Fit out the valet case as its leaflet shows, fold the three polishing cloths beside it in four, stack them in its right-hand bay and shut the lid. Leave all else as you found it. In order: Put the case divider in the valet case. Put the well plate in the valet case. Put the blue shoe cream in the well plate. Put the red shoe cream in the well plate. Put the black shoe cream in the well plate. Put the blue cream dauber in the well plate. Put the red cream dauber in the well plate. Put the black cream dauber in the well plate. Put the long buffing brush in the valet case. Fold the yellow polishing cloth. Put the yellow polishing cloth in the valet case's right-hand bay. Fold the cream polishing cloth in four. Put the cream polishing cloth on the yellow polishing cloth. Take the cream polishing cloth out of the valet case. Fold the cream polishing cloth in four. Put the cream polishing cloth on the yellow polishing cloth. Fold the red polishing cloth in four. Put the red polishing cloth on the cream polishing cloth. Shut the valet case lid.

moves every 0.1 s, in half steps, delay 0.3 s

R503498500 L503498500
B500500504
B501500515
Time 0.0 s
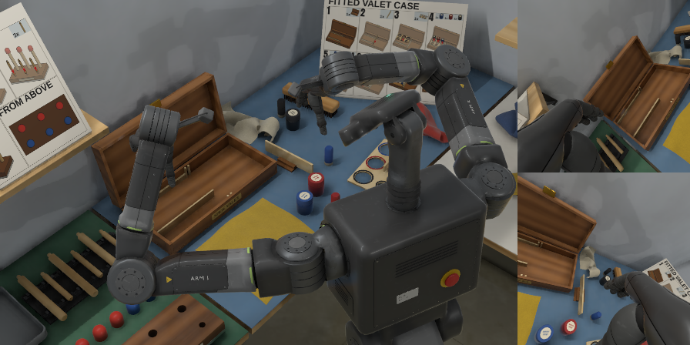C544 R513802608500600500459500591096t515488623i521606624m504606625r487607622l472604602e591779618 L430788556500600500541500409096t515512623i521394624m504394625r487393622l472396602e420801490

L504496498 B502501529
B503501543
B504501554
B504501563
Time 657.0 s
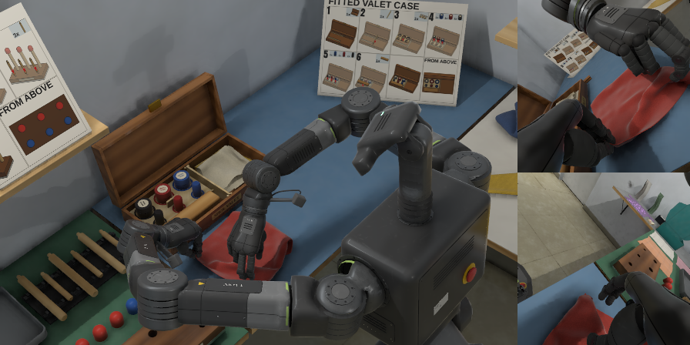C544 R475864546499600499459498409050t515514624i524579625m507579625r490541566l479539560e545804614 L439867560516597517434524429000t515459625i524453625m505450626r490457556l478458551e437795471

R502500504500514500500
hold
hold
R503498500
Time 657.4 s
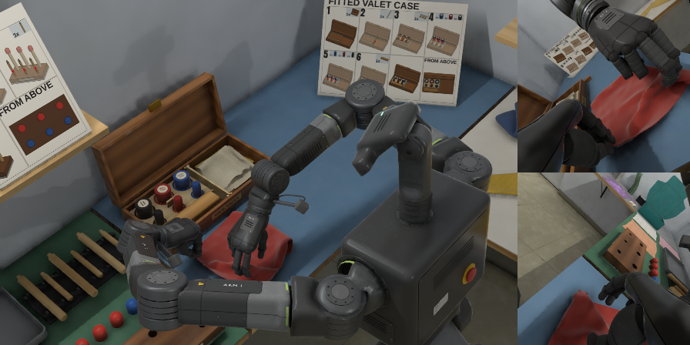C544 R474865548499600499441498419050t515514624i524579625m507579625r490541566l479539560e548800616 L439867560516597517434524429000t515459625i524453625m505450626r490457556l478458551e437795471

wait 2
R502502501 L503498500
R500506503 L503500500
R500512503 L503502500
R500514503 L502504501499500502500
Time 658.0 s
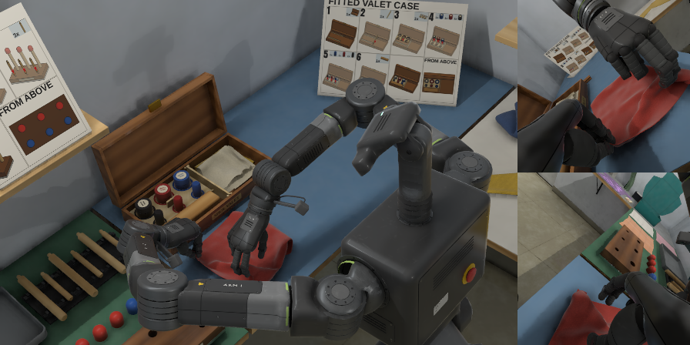C544 R474865548499600499439498421050t515514624i524579625m507579625r490541566l479539560e548800616 L439867560516597517434524429000t515459625i524453625m505450626r490457556l478458551e437795471

R498518503 L502504501498500503500
R498520503 L503506500
R498520503 L504504501499500502500
R498516503e497506498 L504504501499500502500
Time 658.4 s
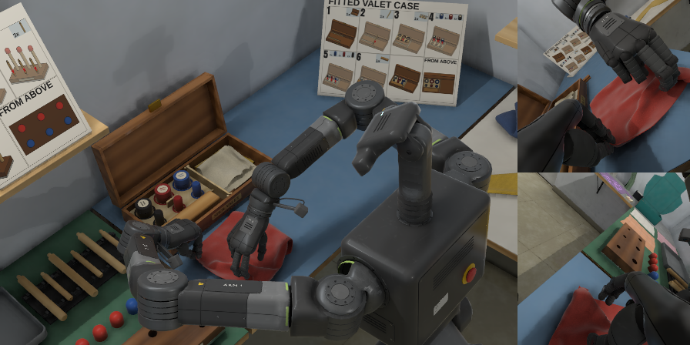C544 R474868549499600499439498421050t515514624i524579625m507579625r490541566l479539560e548801616 L439868561516597517434523429000t515459625i524453625m505450626r490457556l478458551e437796471

R500512503 L503502500
R500508503 L503500500499500502500
hold
hold
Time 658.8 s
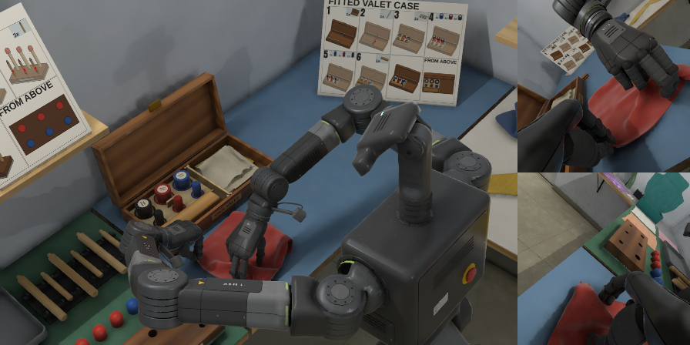C544 R473872550499600499439498421050t515514624i524579625m507579625r490541566l479539560e547804616 L439869561515598516433521428000t515459625i524453625m505450626r490457556l478458551e437796472

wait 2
R501498498t500495500i500505500m500505500
R499498494t500489500i500511500m500511500
R498498493t500484500i500515500m500515500
R498498493t500483500i500517500m500517500
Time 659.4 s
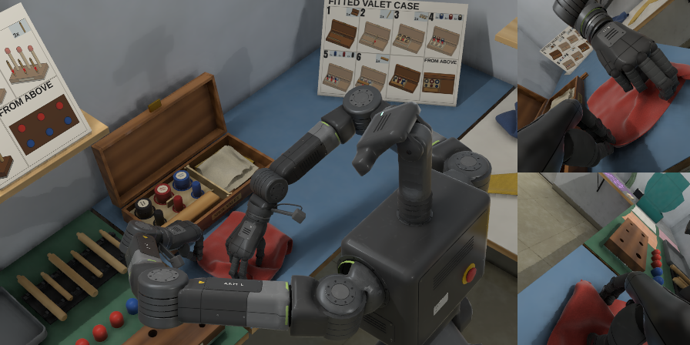C544 R472873550499600499439498421050t515514624i524579625m507580625r490541566l479539560e547804615 L439870561514598515433521428000t515459625i524453625m505450626r490457556l478458551e437796472

R498498493t500483499i500512500m500517500
R499498494
R498498496i500505499
R498498496
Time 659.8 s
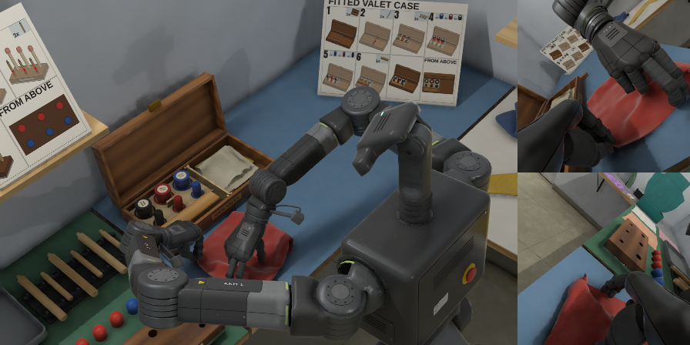C544 R472873549499600499439498421088t515495625i524599626m507598626r490541566l479539560e546805615 L439870561514598515433521428000t515459625i524453625m505450626r490457556l478458551e437796472

R498498493t500499500
R498498493
R498498493
R499498494
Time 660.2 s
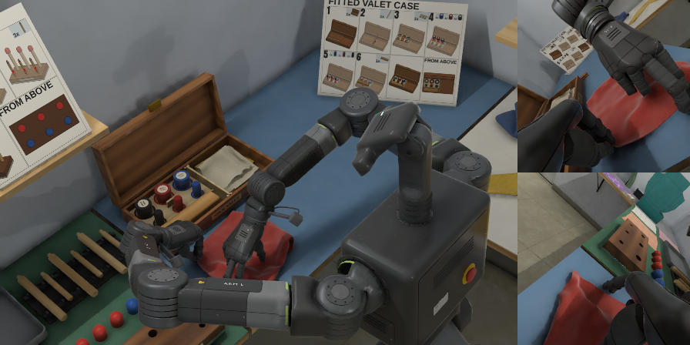C544 R471873548499600499439498421096t515488623i524604625m507607626r490541566l479539560e544805614 L439870561514598515433521428000t515459625i524453625m505450626r490457556l478458551e437796472

R499498494
R498498496
R497496495
R498496493
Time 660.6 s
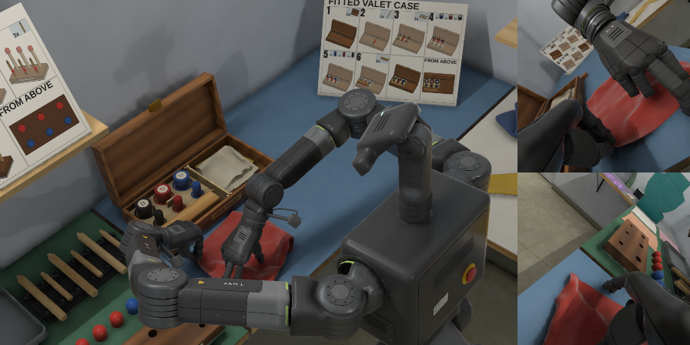C544 R470873546499600499439498421096t515488623i524604625m507607626r490541566l479539560e543805613 L439870561514598515433521428000t515459625i524453625m505450626r490457556l478458551e437796472

R498498493
R498498496
R500498497
hold
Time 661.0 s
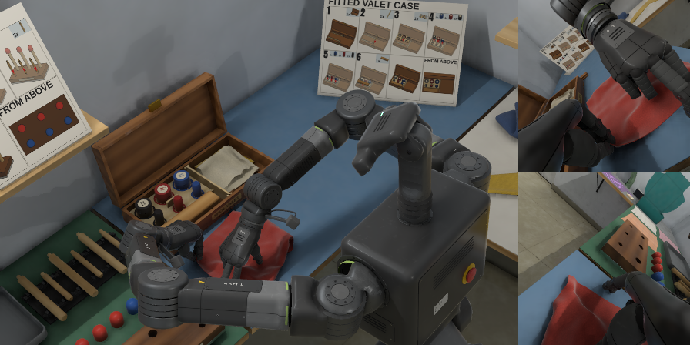C544 R469873545499600499439498421096t515488623i524604625m507607625r490541566l479539560e542805612 L439870561514598515433521428000t515459625i524453625m505450626r490457556l478458551e437796472

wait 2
R504496501t500501500i500499500m500499500
R504492501t500506502i500494501m500493500 L501498498499500502500t503477489i497507496m500510493r500501501l500500501
R506488502t500512501i500489500m500488500 L501498498498498503500t501497497i500492501m501494498r500501502l501502503
R506486502t500515501m500489500 L503498500496498505500t500517500i501476502m501480499r500502505l501502504
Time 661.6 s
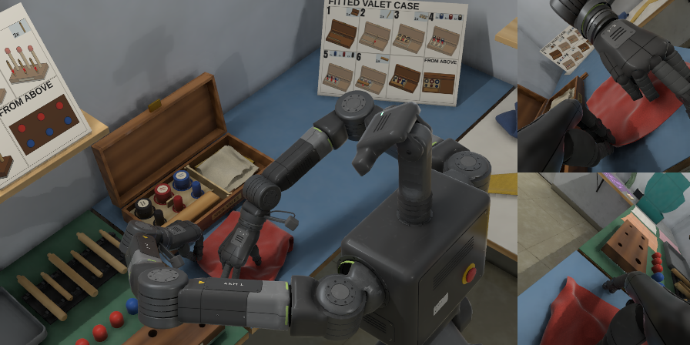C544 R468873544499600499439498421096t515488623i524604625m507607625r490541566l479539560e542805611 L439870561514598515433521428000t515459625i524453625m505450626r490457556l478458551e437796472

R506484502m500490500 L503498500496498505500t500523500i500476500m501483499r500502508l501502507
R506484502t500503500m500495500 L503498500495498503500t500522501i500482499m501482501
R508482503t500501500m500499500 L503498500493498505500t500510500m500491501r500501504
R508482503t500506500i500496500m500498500r500500499l500500499 L503498500495498506500r500500502l500500502
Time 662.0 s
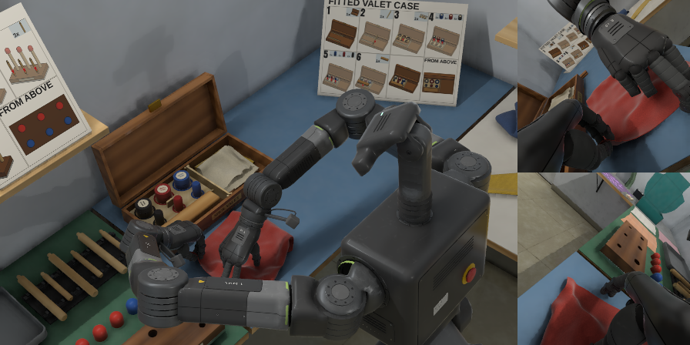C544 R469871545499600499439498421079t515500625i524592626m507596625r490541566l479539560e542804612 L439870560512598514434518427003t515460623i524443626m506442624r490458558l479460554e437795472

R508484503t500501500i500497500r500499500l500499500 L503500500496498505500m500499500l500500501
R506486502t500504500i500497500m500497500l500500499 L503498500496498502500
R504488501t500498500i500501500m500499500r500500501l500500501e502488501 L502498501498500503500
R504490501t500498500i500501500 L500498500498500503500t500499500
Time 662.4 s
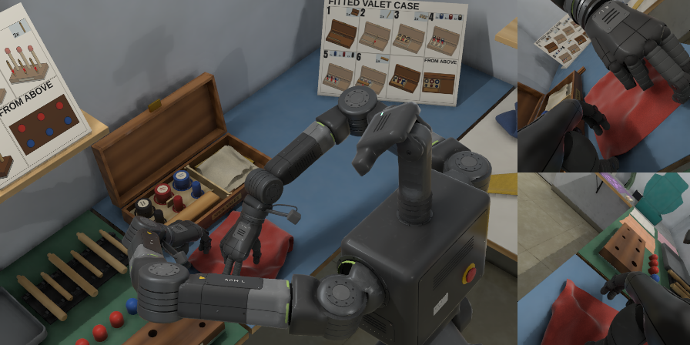C544 R470868545499600499439498421071t515505625i524591625m507591625r490541566l479539559e543803613 L439870560509599510434513426041t515481624i524425625m506425625r490460565l479461559e437793473

Rm500501500
hold
hold
R506496502t500504500i500495500m500495500 L503490500499498502500t500506500i500494500m500494500
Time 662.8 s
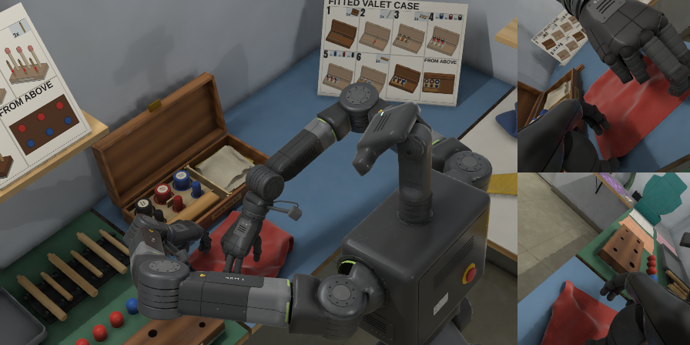C544 R470866546499600499439498421068t515506625i524589625m507589626r490540566l479539560e544800613 L438870560507599508434511425041t515481624i524425625m506425625r490460566l479461560e437791474

R512492504 L503480500t500508500i500493500m500492500
R516488505i500495500m500495500 L504470501498496503500
R519488508500498500500t500503500i500496500m500497500 L505466504498496503500e501486498
R524486511500496500500t500502500i500498500l500500499 L512468514498494503500e502488504
R530486513500494500500t500510499i500495500m500494499r500500498l500500498 L519474525496494502500
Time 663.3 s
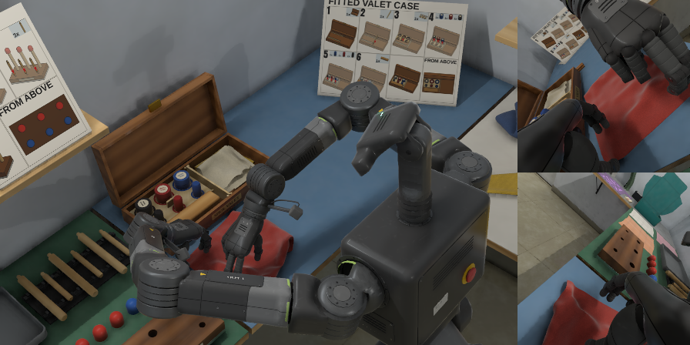C544 R471866546499600499439498421063t515507625i524586625m506586626r490540566l479539560e545800614 L438869560506600507435510424049t515485624i524421625m506420625r490460566l479461560e437790474

R532488515t500499500i500499500m500499500r500500499l501500500 L528484535496494502500
R533490516500496500500t500499500 L535492543498494503500
R533492516500496500500t500497500i500502500r500500501l500500501 L537496547498494503500
R534494514500496500500 L537496547498494503500
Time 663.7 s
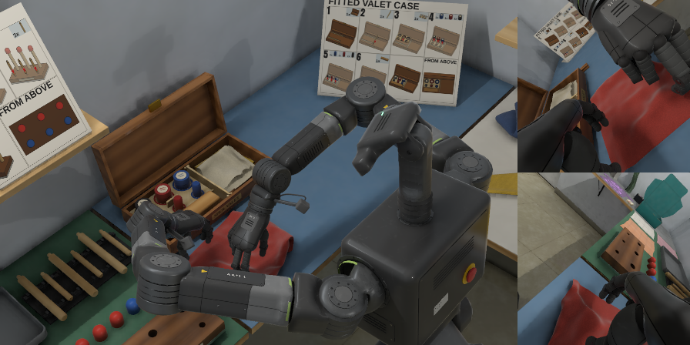C544 R476863548499600499441498419055t515512625i524582625m506582625r490540566l478539559e549799617 L440863563504600505438507422055t515488624i524418625m506417625r490460566l479461560e438786474

R533496513500496500500 L537496544498494503500
R533496513500496500500 L535496543499494502500
R530498513 L533496539499494502500
R525498510500498500500e524496511 L525496533499496502500
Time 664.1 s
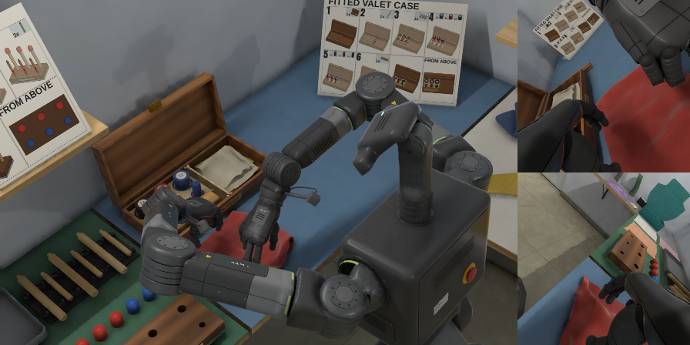C544 R482862552499600499443498418056t515511624i524582625m506582626r490540566l479539560e555798620 L447862572502600503441504419055t515488624i524418625m506417625r490460566l479461560e440783483

R519498508e515496507 L520496523499498502500
R513496506500498500500e511498506 L515496517
R509498502 L508498509500498500500
hold
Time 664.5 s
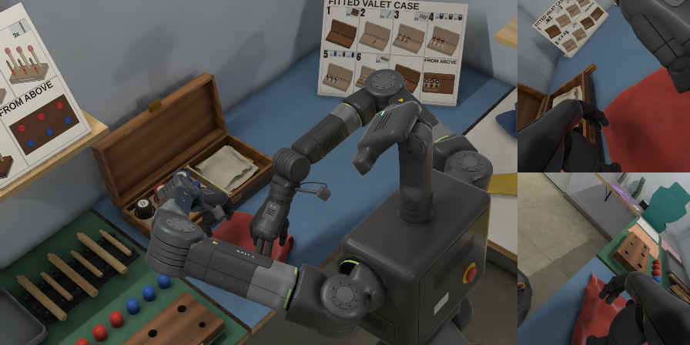C544 R488862554498600498445498417056t515511624i524582625m506582626r490540566l478539560e560798623 L453862580501600501444502417055t515488624i524418625m506417625r490460566l479461560e443781491

hold
hold
hold
hold
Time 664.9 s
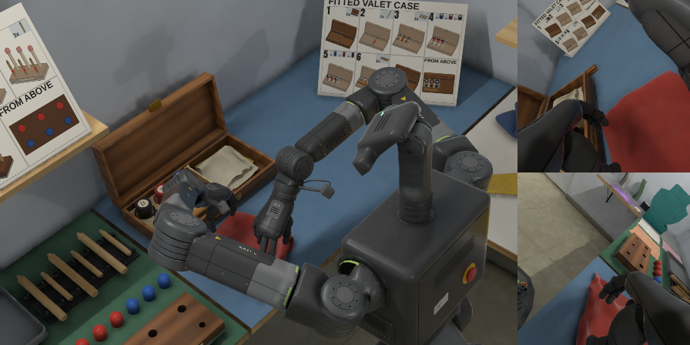C544 R490861555498600498446498416056t515511624i524582625m506582626r490540566l478539560e562798624 L455862583501600501446502416055t515488624i524418625m506417625r490460566l479461560e444780494

R500498497 L502498497
L501498496
hold
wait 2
R500504500 L501502498
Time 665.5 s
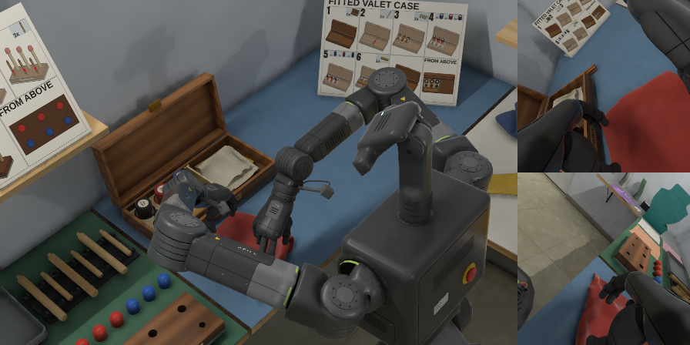C544 R489861555499600498446498416056t515511624i524582625m506582626r490540566l478539560e561798624 L455862582501600501445502416055t515488624i524418625m506417625r490460566l479461560e443780493

R500508500 L500506497
R499512502 L498512493
R496516502 L496516492
R494520501 L496520489
R494522501500502500500 L493522489
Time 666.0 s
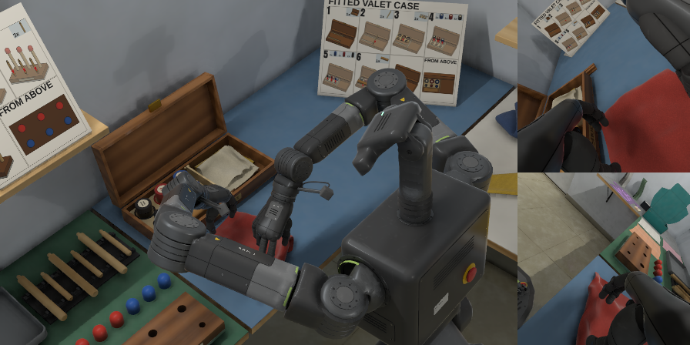C544 R489863555499600498446498416056t515511624i524582625m506582626r490540566l478539560e561799624 L454863582501600501445502416055t515488624i524418625m506417625r490460566l479461560e443781493

R496524502 L495524491502502501500
R499524502 L498522493
R500522500 L501520496
R500520500 L502520497
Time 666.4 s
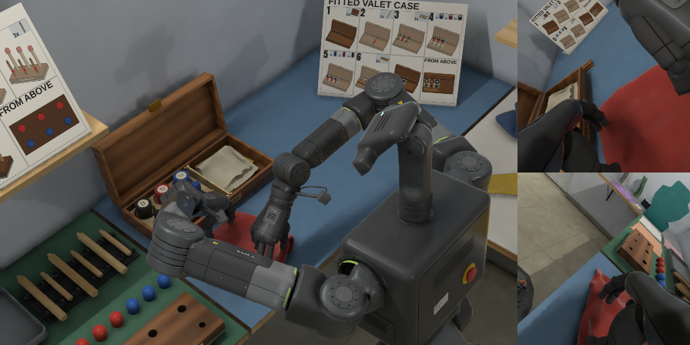C544 R488867556499600498445498416056t515511624i524582625m506582626r490540566l478539560e560801623 L453868580501600501445502416055t515488624i524418625m506417625r490460566l479461560e442783492

R500514500 L503516500
R501510498 L502510501
hold
hold
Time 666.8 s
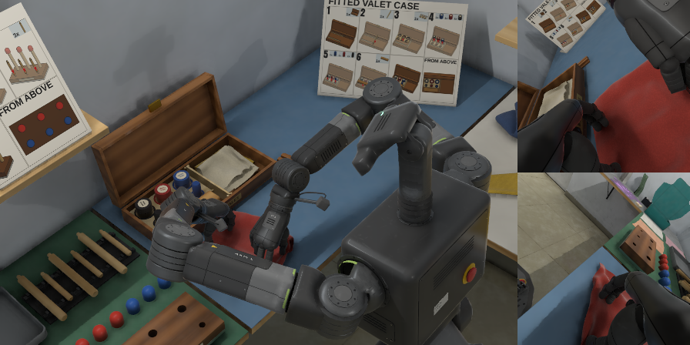C544 R487872556499600498445498417056t515511624i524582625m506582626r490540566l478539560e559805623 L453873579501600502445502417055t515488624i524418625m506417625r490460566l479461560e442787492

Rt500501500
hold
R503502500
Rt500506500i500495500m500495500 Lt500494500i500505500m500505500
hold
Ri500495500m500495500 Li500505500m500505500
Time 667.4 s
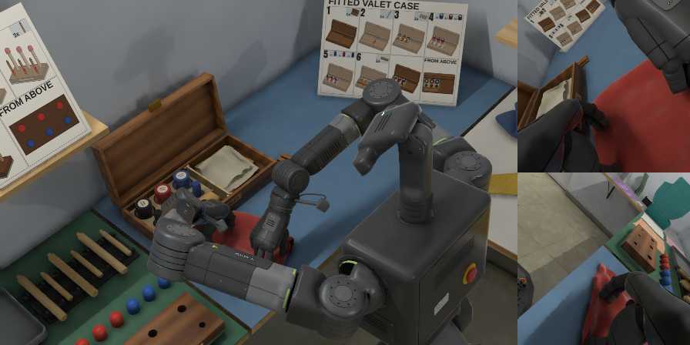C544 R487873556499600499445498417056t515511624i524582625m506582626r490540566l478539560e559805623 L453873579501600502445502417056t515489624i524418625m506418625r490460566l479461560e442788493

Rt500505500i500495500m500495500 Lt500495500i500505500m500505500
Ri500495500m500495500 Lm500505500
Rt500504500i500495500m500495500 Lt500496500i500504500m500505500
Rt500505500i500495500m500494500 Lt500496500i500504500m500505500
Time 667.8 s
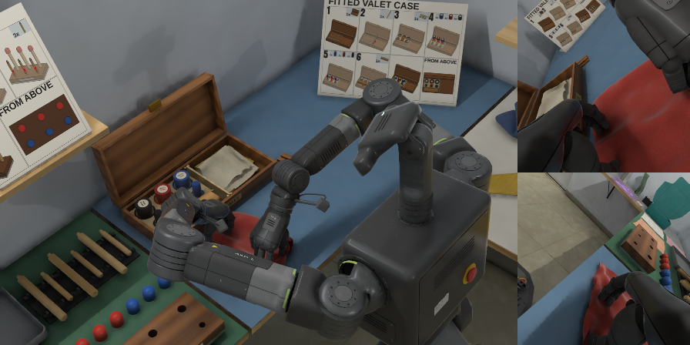C544 R487873556499600499445498417048t515514624i524577625m506577626r490540566l478539560e559805623 L453873579500600502445502417047t515485624i524424625m506423625r490460566l479461560e442788493

Ri500495500m500494500 Lt500495500i500504500m500505500
Rt500505500i500495500m500494500 Li500504500m500505500
Rt501505500i500495500m500494500 Lt501495500i500504500m500505500
Rt501505500i500495500m500494500 Lt501495500i500504500m500505500
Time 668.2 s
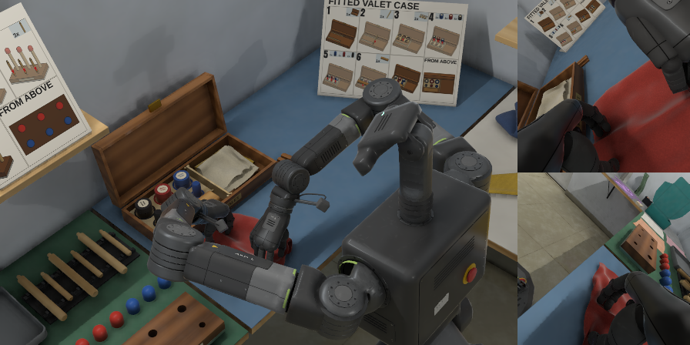C544 R487873556499600499445498417038t514517624i524570625m506569626r490540566l478539560e559805623 L453873579500600502445501417038t515482624i524429625m506429625r490460566l479461560e442788493

Rt501505500i500495500m500494500 Lt501495500i500504500m500505500
Rt500505500i500495500m500494500 Lt500495500i500504500m500505500
Rt500505500i500495500m500494500 Lt500494500i500504500m500505500
Rt500506500i500495500m500494500 Lt500494500i500504500m500505500
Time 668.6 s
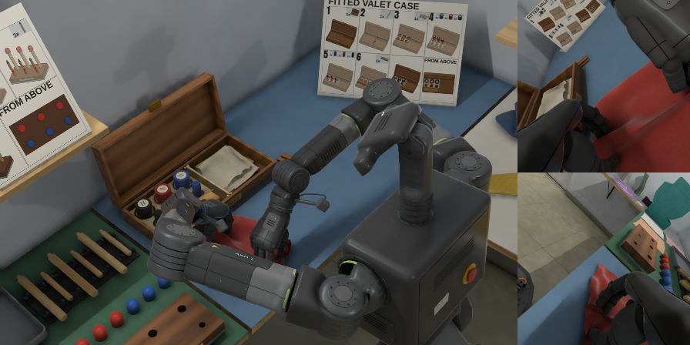C544 R487873556499600499445498417027t515521624i524564625m506562626r490540566l478539560e559805623 L453873579500600502445502417028t515478624i524434625m506435625r490460566l479461560e442788493

Rt500506500i500495500m500494499 Lt500494500i500504500m500505500
Rt500506500i500494500m500494499 Lt500494500i500504500m500505500
Rt500506500i500494500m500494500 Lt500494500i500504500m500505500
Rt501507500i500494500m500494500 Lt500494500i500504500m500505500
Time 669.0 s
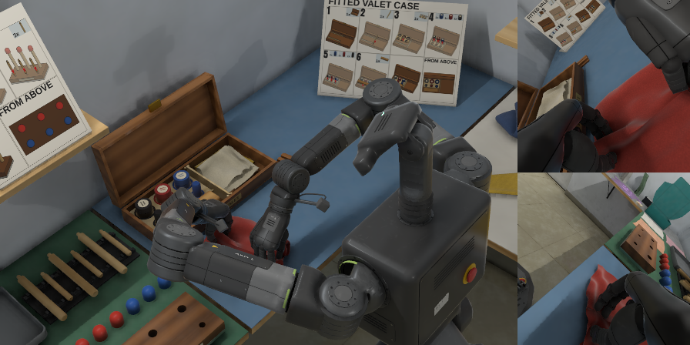C544 R487873556499600499445498417016t515526624i524558626m506555626r490540566l478539560e559805623 L453873579500600502445502417018t515473625i524439625m506442625r490460566l479461560e442788493

Rt501507500i500494499 Lt500493500i500505500m500505500
Rt501508499i500495498 Lt500493499i500505500m500505499
Rt501509498i499496499m499496498 Lt500493499i500505500m500505499
Rt502520494i497492497m498491495r500500497l501500498 Lt501493500i500505500m500504500
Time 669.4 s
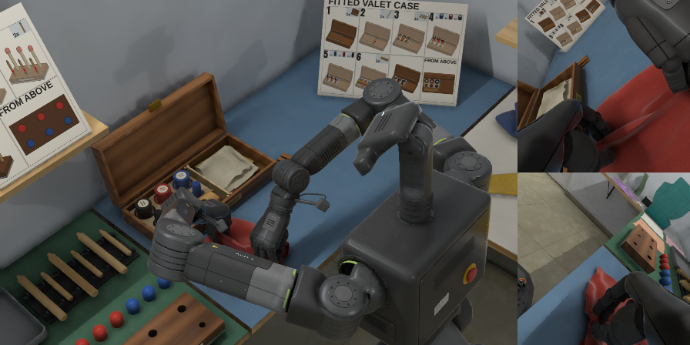C544 R487873556499600499445498417005t514530625i524551626m507549626r490540566l478539560e559805623 L453873579500600502445502417007t515468625i524444625m506448626r490460566l479461560e442788493

Rt504530489i495488495m498487492l501500497 Li499505499
Rt504532487i495486494m499485491r500500497 L502504497t501492498m499504499
R503502500r500500497l501500497 L502502497t502480493i497510497m499510495r500500498l500500498
R503496500i497486493m499486491r500500497e500492500 L502496497t503470487i495514494m498514492r500500497l501500497
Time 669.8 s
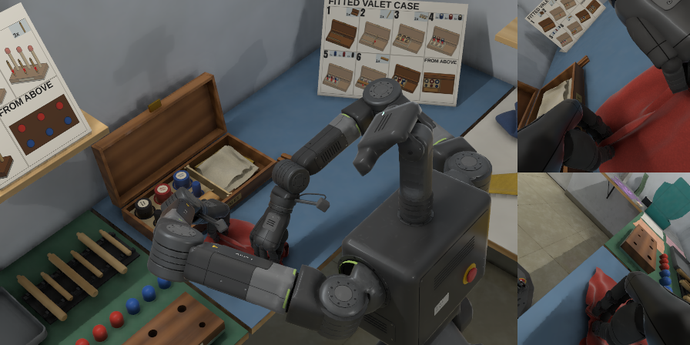C544 R487873556499600499445498417001t514532625i523548625m505547626r490540565l479539559e559805623 L453873580501600502445502417000t515464626i525448626m507451626r490460566l479461560e442788493

R503488500t505533486i495489494r500500497l500500498 L502488497t504466484i495515493m497516490
R502476497i494490495r500500497l500500498 L502476497i496515493r500500497l501499497
R505466497i495488494l500500498 L504466498r500500497
R505458497t505531487r500501497l500501498 L504456498t504467485l500500498
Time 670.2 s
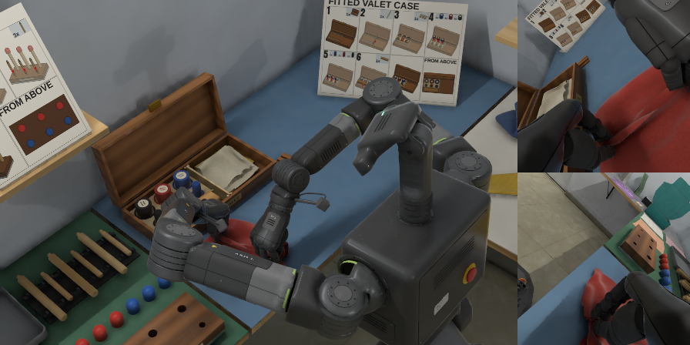C544 R487872556499600499445498417000t514533625i525545624m506547626r490540561l479539555e559805623 L453873579501600502445502417000t515464626i521451625m508451626r490460563l479461557e442787493

R504456498l500501498 L504454498i495514494r500500497l500500498
R502454497 L501450498l500500498
R504454498r499501499l500501499 L501452498m497515491r500499497l500499498
R504454498500502500500e504470501 L504452498500502500500l500499498
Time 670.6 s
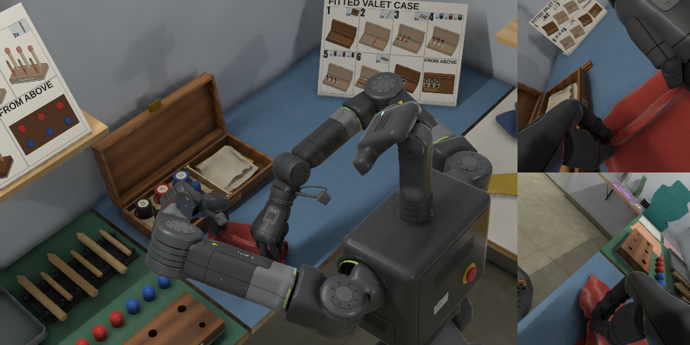C544 R488865555499600498445498417000t514534625i523547625m506548626r491540558l479540553e560801623 L453865579501600502445502417000t516463625i525451625m507452626r490460560l479460555e442783491

R504454495500504500500r499502499l500501499 L507452501500504500500
R506454492500506500500 L510454503498508499500r499499499l500499499
R506454492500510500500 L513454506498510499500l500499499
R505454491500514500500 L517456508500512500500r499499499
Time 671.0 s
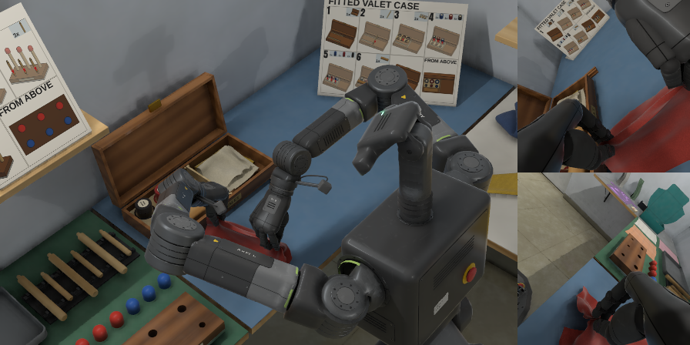C544 R488856555498600499444498417000t514534625i523547625m506548626r490541556l478541551e561796624 L453856579501600502444502417000t515463625i523451625m507452626r490459557l479459552e443777489

R506458489500514500500 L517458508502514501500r500499499
R506464489500514500500 L516464505500514500500
R505470491500510500500e504468495 L513472503500512500500
R505478494500508500500e504474495 L510478503500508500500r500499500
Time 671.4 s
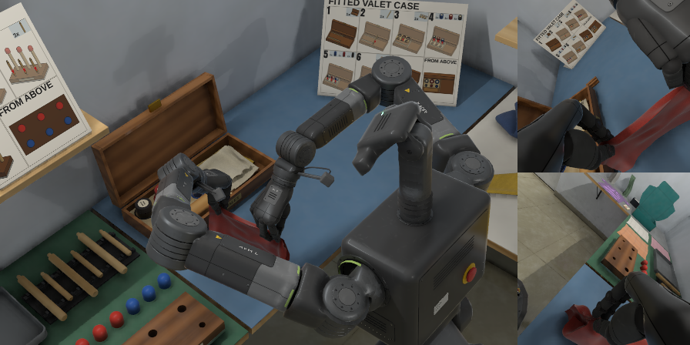C544 R489847554498600499438498422000t514534625i523547625m506548626r490543556l478541551e562789623 L456847580501600501438502422000t515463625i523451625m507452626r490458556l478458551e444774489

R504486495e501490498 L506484502500504500500
Re500500500
hold
R501496498
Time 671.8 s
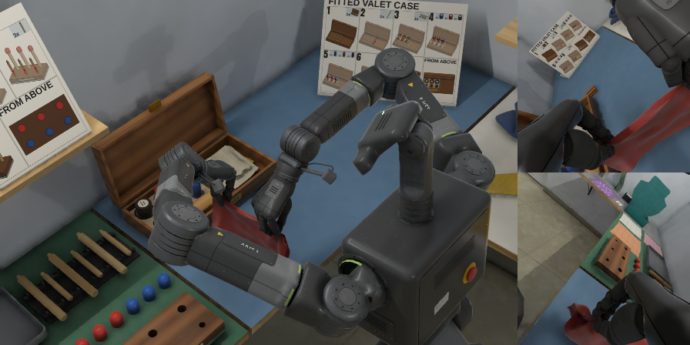C544 R489841552498600499432498426000t513534625i523547625m506548626r490543556l478541551e563783623 L458841581501600502432502427000t515463625i523451625m507452626r490457556l478458551e445772491

hold
hold
R504498498500502500500
hold
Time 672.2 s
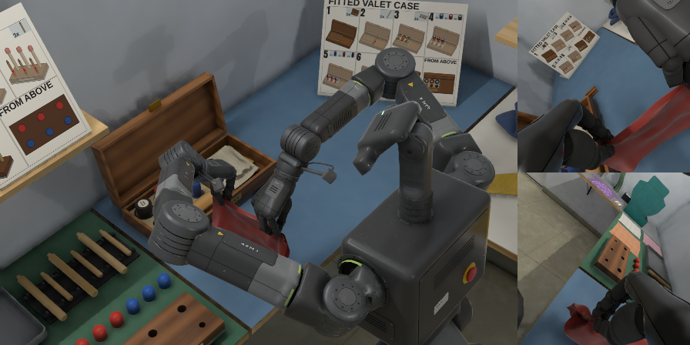C544 R489841552498600499432498426000t513534625i523547625m506548626r490543556l478541551e563783623 L459841581501600501432502427000t515463625i523451625m507452626r490457556l478458551e445772491

R501498498
hold
hold
hold
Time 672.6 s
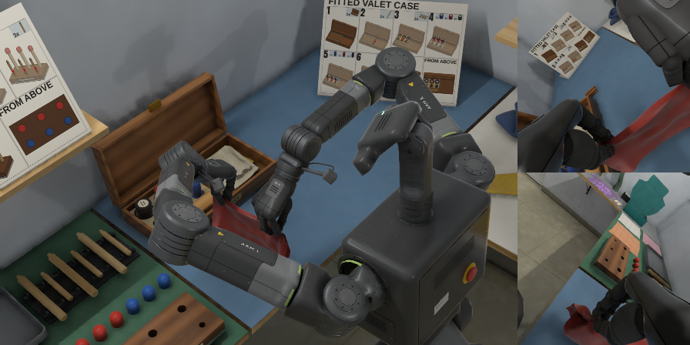C544 R489841552498600499432498427000t513534625i523547625m506548626r490543556l478541551e563783623 L459841581501600501432502427000t515463625i523451625m507452626r490457556l478458551e445772491

hold
hold
hold
hold
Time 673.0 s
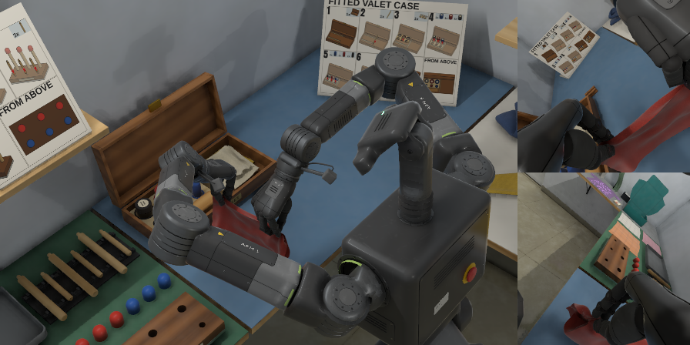C544 R489841552498600499432498427000t513534625i523547625m506548626r490543556l478541551e563783623 L458841581501600501432502427000t515463625i523451625m507452626r490457556l478458551e445772491

R506502502 L505502504499500502500
R511506506497500500500 L509506507498500503500
R514512511 L513510513496502505500
R518514516498500503500 L516514515496502505500
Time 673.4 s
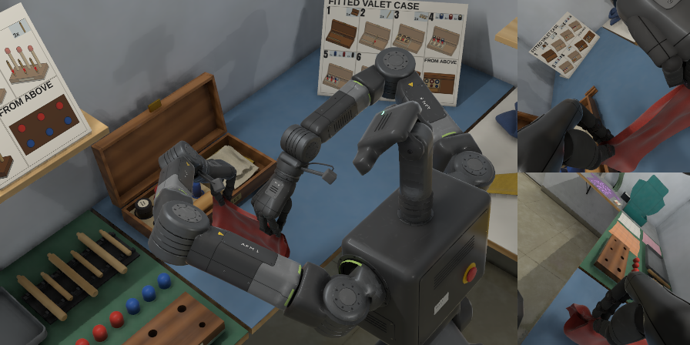C544 R489841552498600499432498427000t513534625i523547625m506548626r490543556l478541551e563783623 L459841581501600501432502427000t515463625i523451625m507452626r490457556l478458551e445772491

R522520520496500505500 L520518520493500505500
R525524523496500505500 L524522524492500507500
R527524524495500503500 L527522527494500508500
R529522525493500505500 L527522527494500508500
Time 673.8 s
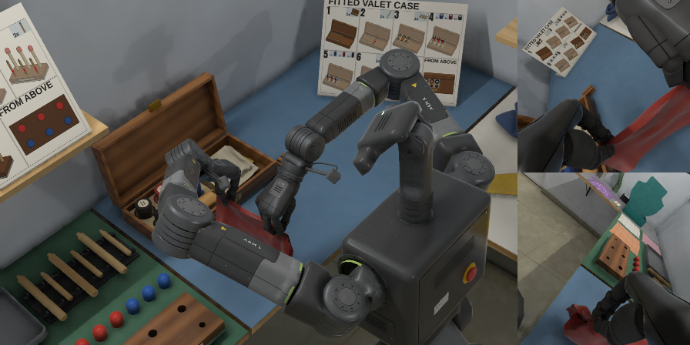C544 R492844555496600497432495427000t513534625i523547625m506548626r490543556l478541551e566785624 L461844584499600498432498427000t515463625i523451625m507452626r490457556l478458551e447772495

R527522527493500505500 L527522527494500508500
R527522527495500506500e545524510 L526522525495500506500
R529522525495500506500 L526520525495500506500e516518538
R527522524493500505500 L525520527493500505500e513528535
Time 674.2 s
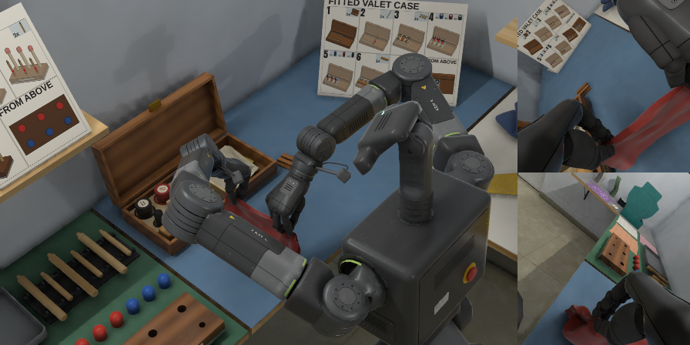C544 R497849560493599493432490427000t513534625i523547625m506548626r490543556l478541551e575791628 L466849589493600493432490427000t515463625i523451625m507452626r490457556l478458551e451772504

R527520524495500503500 L525520527493500505500
R526522525495500503500 L526522525496500505500e514532534
R524518521495500503500 L523516523498500506500e510528526
R520516516498500503500 L518514516498500503500e510524520
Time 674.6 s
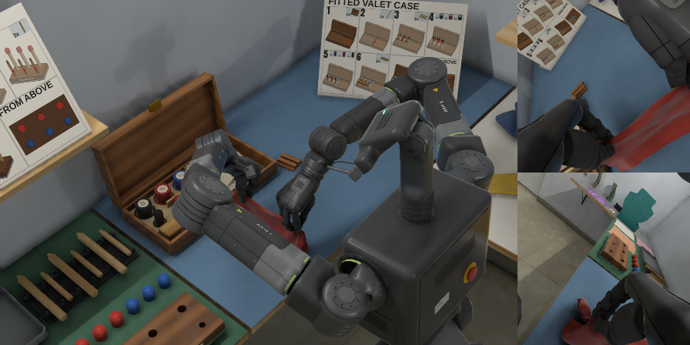C544 R502854566489599489433484428000t513534625i523547625m506548626r490543556l478541551e586796630 L472854595490599488433484428000t515463625i523451625m507452626r490457556l478458551e455774512

R514510511499500502500 L514510511e510518520
R509504507499500502500 L508504509499500502500
hold
R501500498
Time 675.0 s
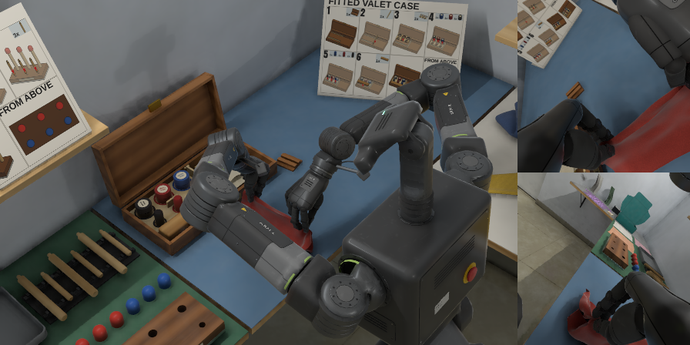C544 R507858571486598486433480428000t513534625i523547625m506548626r490543556l478541551e595802631 L476858600487598485433480428000t515463625i523451625m507452626r490457556l478458551e458780518

hold
hold
hold
R504502501 L503500502
